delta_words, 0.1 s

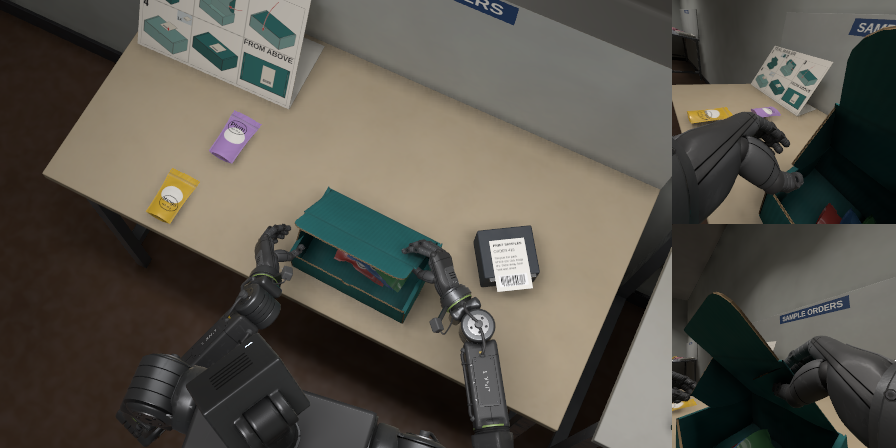R 101 1738 557, -78 43 45, 15 -57 81, 3, tips 12 33 103, 19 49 105, 4 50 104, -11 50 102, -23 47 92. L -136 1784 612, 64 58 50, 62 0 -79, 36, tips 13 -15 105, 18 -64 105, 3 -64 105, -10 -64 102, -23 -66 91. Base. Camera 1927, -2 94 34, 100 3 0

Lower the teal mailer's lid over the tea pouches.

R left 1 down 4 near 3 tipaway 2 tipright 1 close 3t500514494i498490496m500495498r501498500l500500500 L left 22 up 20 away 12 tipnear 5 cw 9 tipleft 6 open 4t500502500i500498500m500498500r500498500l500498500 B500500500
